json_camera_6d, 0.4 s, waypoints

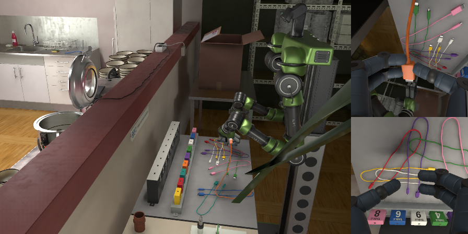R 395 73 2167, -2 93 37, 1 37 -93, 25, tips 0 -22 130, 12 20 130, -12 20 130. L 315 151 1835, 34 59 73, -92 4 40, 9, tips 0 13 126, 12 -12 130, -12 -15 131. Base. Camera 1097, 1 -92 -39
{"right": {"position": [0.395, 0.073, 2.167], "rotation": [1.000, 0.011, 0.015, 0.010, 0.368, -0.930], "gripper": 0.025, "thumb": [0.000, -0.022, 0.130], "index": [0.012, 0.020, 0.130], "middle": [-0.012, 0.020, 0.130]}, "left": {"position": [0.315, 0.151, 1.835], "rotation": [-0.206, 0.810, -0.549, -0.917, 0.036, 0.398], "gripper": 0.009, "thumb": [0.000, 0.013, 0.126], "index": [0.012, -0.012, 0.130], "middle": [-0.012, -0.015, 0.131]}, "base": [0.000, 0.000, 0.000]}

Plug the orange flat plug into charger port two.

{"right": {"position": [0.395, 0.073, 2.167], "rotation": [1.000, 0.011, 0.015, 0.010, 0.368, -0.930], "gripper": 0.025, "thumb": [0.000, -0.022, 0.130], "index": [0.012, 0.021, 0.131], "middle": [-0.012, 0.021, 0.131]}, "left": {"position": [0.289, 0.031, 1.793], "rotation": [-0.283, 0.929, -0.240, -0.838, -0.117, 0.533], "gripper": 0.000, "thumb": [0.000, 0.000, 0.119], "index": [0.012, -0.001, 0.124], "middle": [-0.012, -0.001, 0.124]}, "base": [0.000, 0.000, 0.000]}
